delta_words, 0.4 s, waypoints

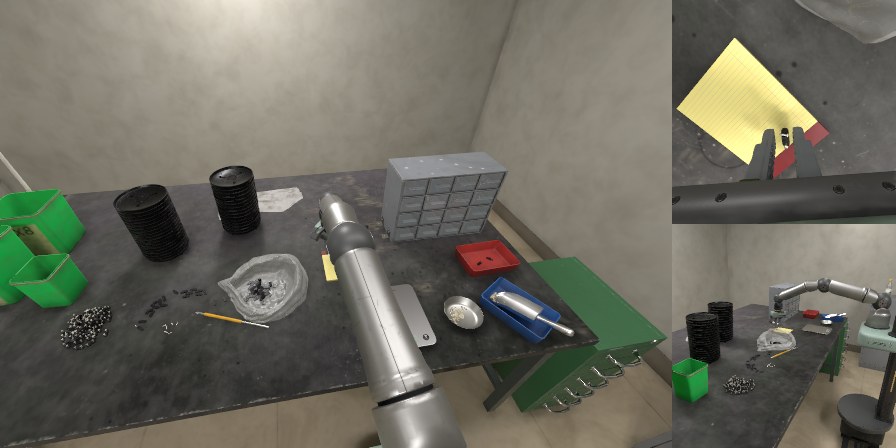R -17 747 741, 0 100 0, -87 0 50, 18. Base. Camera 789, 0 64 77, 100 0 0

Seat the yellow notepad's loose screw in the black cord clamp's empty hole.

R down 2 near 1 tipaway 1 cw 1 tipleft 1 close 3 B500500500
